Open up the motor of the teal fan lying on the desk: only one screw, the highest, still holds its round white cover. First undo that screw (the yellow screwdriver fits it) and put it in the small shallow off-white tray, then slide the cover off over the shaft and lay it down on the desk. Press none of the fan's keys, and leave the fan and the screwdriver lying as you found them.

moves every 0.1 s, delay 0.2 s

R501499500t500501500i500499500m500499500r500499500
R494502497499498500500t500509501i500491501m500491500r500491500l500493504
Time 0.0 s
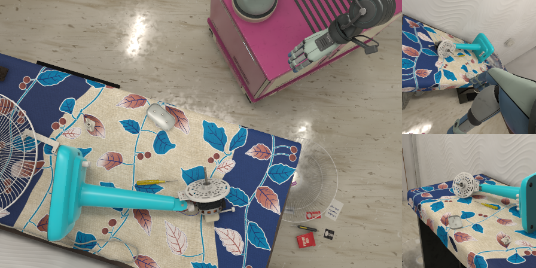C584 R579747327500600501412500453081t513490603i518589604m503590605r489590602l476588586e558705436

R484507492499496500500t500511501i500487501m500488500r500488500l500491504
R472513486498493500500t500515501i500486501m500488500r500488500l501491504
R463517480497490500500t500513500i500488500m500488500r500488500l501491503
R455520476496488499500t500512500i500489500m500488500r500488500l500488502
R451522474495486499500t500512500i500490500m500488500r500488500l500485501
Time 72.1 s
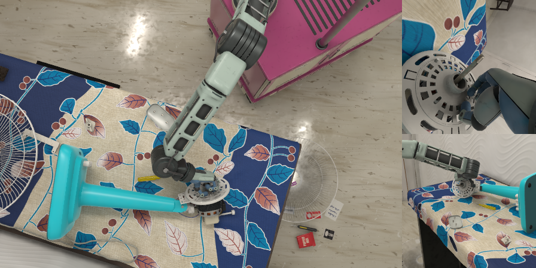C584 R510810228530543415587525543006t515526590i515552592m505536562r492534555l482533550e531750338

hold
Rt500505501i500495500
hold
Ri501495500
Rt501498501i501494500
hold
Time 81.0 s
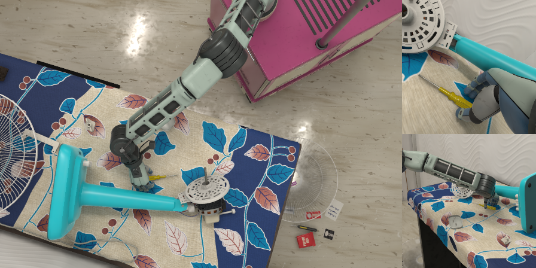C584 R456830241521597488512485402030t513519605i517560606m503561605r490561602l476563591e519761335

R501502500502500500500
R501502501t500499500
Rt499499500
Rt499505500i500495500m500495500r500496500l500495500
Rt500505500i500494500r500495500l500494500
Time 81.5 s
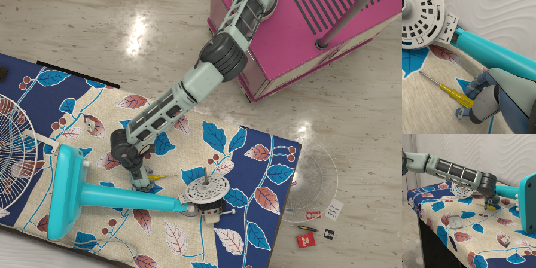C584 R456832241520598496512494401030t513519605i517560606m503561605r490561602l476563591e519763333

Ri500494500m500495500r500495500
Rt500505500i500494500m500494500r500495500l501495500
Rt500505500i500494500r500495500l501495500
R501502501t500505500i500494500m500494500r500495500l500495500
Rt500507500i500493500m500494500r500495500l500496500
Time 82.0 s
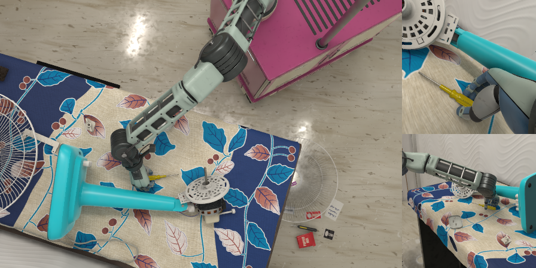C584 R456832241520598496512493401021t513522605i517554606m503557606r490555602l477556591e519763333

Rt500508499i500493499m500499499r500495500l500496500
Rt500509498i500495499m500497499r500493500l500494500
Rt501523492i499488495m500492497r500497499l500493500
Rt503533486i499482492m500490497r500495498
Rt504536483i499480491m500491497r501494498
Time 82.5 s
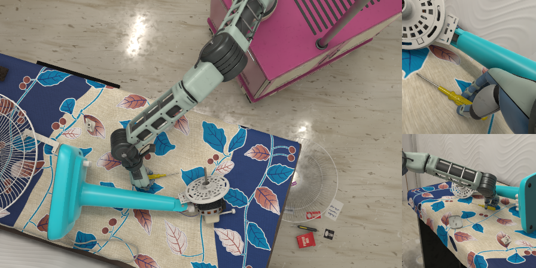C584 R456832241520598496512493401014t513524606i518548606m504553605r489549603l477549592e519763333

Rr501496498
Ri502479491r501496499l501499500
Rt502534483i501478490m501493497
Ri500477490r500497499
hold
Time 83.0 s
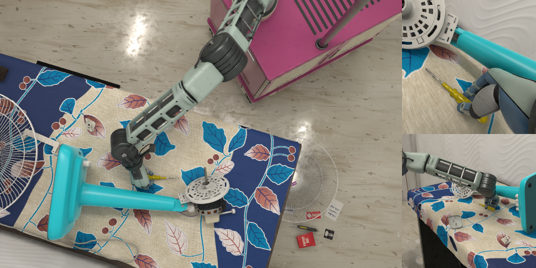C584 R456832241520598496512493401009t515527605i517549607m503548604r490546602l477544592e519763333

hold
R501495501495500499500t502535483m500492497l500499500
R501488503490500499500
R500483508488500499500
R500481512488500499500e501481513
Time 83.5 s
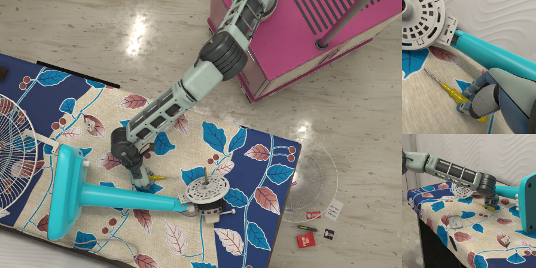C584 R456831241520597491512489401009t516527605i518549607m504548605r490546602l477543592e519762334

R498477517492500499500
R498472521496500499500
R497469524
R498469523
R499474519
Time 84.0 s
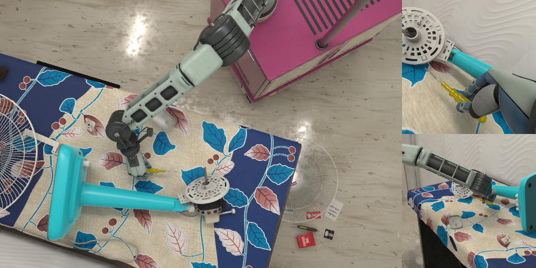C584 R455820249522595477512474404009t516527605i518549607m504548605r490546602l477543592e520751341

R499481514
R500490508
hold
hold
hold
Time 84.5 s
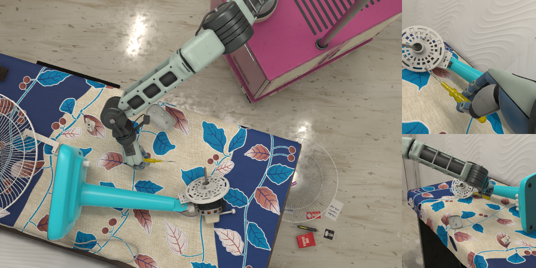C584 R454810257522595477512474404009t516527605i518549607m504548605r490546602l477543592e521743348

Rt501535482i499485495m500492496l503497498
Rl505493496
Rl505491495
Rt500533483i498482493l504491495
Rt498532484i497481493l504491494
Rt497531484i498487496
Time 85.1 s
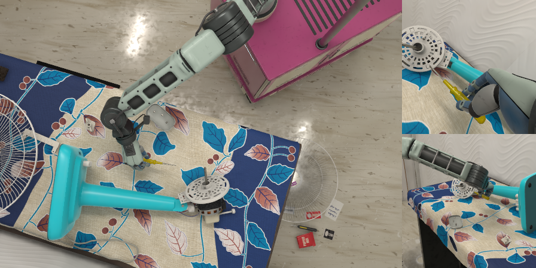C584 R454810257522595477512474404008t519529605i519552608m503548605r490545602l481537589e521743348

Rt496531484
hold
hold
R509495503498507502500
R518492505496515503500
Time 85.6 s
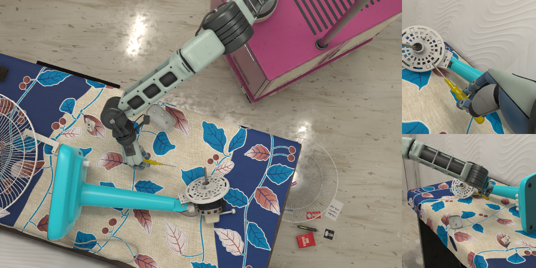C584 R454810257522595477512474404008t519531604i519553608m503549605r490545602l485530583e521743348

R523490506496517504500
R523491507497517504500
R524490507497518505500
R524491507498518506500
R526490507499517506500e537480521
